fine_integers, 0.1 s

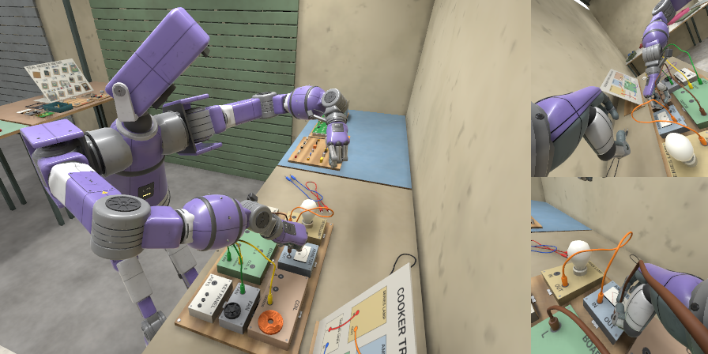R 460 219 76, -22 24 -94, 64 76 4, 0, tips 17 36 106, 20 53 109, 6 45 63, -11 43 56. L 449 417 254, 23 -18 -96, -60 75 -29, 13, tips 18 -27 107, 18 -67 107, 7 -43 75, -10 -40 66. Base. Camera 868 -306 694, -60 62 -50, 71 70 1
45982,21888,7611,-9634,-26659,-2229,0,1718,3598,10632,2039,5254,10851,644,4465,6309,-1075,4296,5577,44948,41726,25363,-9932,27871,-3774,1305,1765,-2725,10670,1761,-6720,10747,661,-4340,7458,-995,-4048,6632,0,0,0

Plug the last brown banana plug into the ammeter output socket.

45920,21802,7208,-9660,-26691,-2162,56,1856,4572,10085,2086,4199,10149,645,4467,6300,-1078,4299,5569,44955,41718,25367,-9930,27871,-3774,1329,1761,-2778,10743,1711,-6765,10812,662,-4341,7469,-999,-4091,6596,-17,8,2
